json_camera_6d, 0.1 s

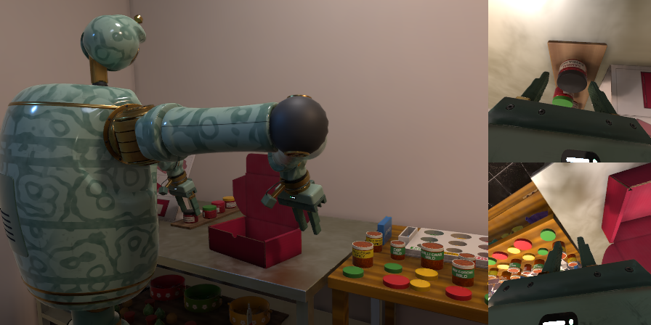R 162 159 998, 31 85 43, -69 -10 71, 30. L -200 178 1506, 29 89 35, -68 -6 73, 76. Base. Camera 1273, -4 -99 -12
{"right": {"position": [0.162, 0.159, 0.998], "rotation": [-0.650, 0.517, -0.557, -0.694, -0.103, 0.713], "gripper": 0.030}, "left": {"position": [-0.200, 0.178, 1.506], "rotation": [-0.669, 0.449, -0.592, -0.684, -0.061, 0.726], "gripper": 0.076}, "base": [0.000, 0.000, 0.000]}

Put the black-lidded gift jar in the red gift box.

{"right": {"position": [0.162, 0.159, 0.998], "rotation": [-0.649, 0.518, -0.557, -0.694, -0.103, 0.713], "gripper": 0.030}, "left": {"position": [-0.195, 0.195, 1.512], "rotation": [-0.665, 0.455, -0.592, -0.684, -0.055, 0.727], "gripper": 0.076}, "base": [0.000, 0.000, 0.000]}
